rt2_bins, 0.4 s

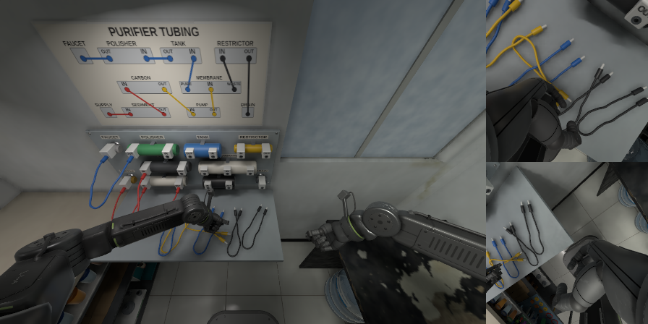R 335 -191 239, -9 94 -32, 17 -30 -94, 15, tips 14 20 91, 14 59 92, 6 37 62, -8 33 55, -18 33 50. L 433 67 116, -6 -81 -58, -29 -54 79, 15, tips 14 -20 91, 14 -58 92, 6 -37 62, -8 -34 56, -18 -33 50. Base. Head 0 44. Camera 135 -1 746, 72 0 -69, 0 -100 0

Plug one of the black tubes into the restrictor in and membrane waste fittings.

0 128 128 128 128 128 128 207 128 128 128 128 128 128 128 128 128 128 128 128 128 128 128 156 115 97 204 95 102 208 128 128 128 128 128 128 128 128 128 128 128 128 128 128 128 128 128 128 128 128
